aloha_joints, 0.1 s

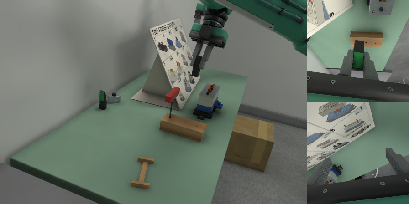R joints 95 27 -83 83 -86 100 -124, 658 -126 1029, -1 0 -100, 0 -100 0, 110. L joints 113 32 -110 117 103 -101 -1, 469 188 987, -6 44 -90, -99 -15 -1, 19. Torso joints 579. Camera 27 927 1217, 58 -71 -41, -74 -67 12
[1.972, 0.555, -1.928, 2.046, 1.794, -1.761, -0.025, 0.17, 1.665, 0.477, -1.453, 1.440, -1.506, 1.741, -2.169, 1.00, 0.579]

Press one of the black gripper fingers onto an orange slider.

[1.925, 0.420, -1.890, 2.012, 1.887, -1.731, 0.209, 0.00, 1.666, 0.478, -1.453, 1.441, -1.506, 1.741, -2.169, 1.00, 0.579]
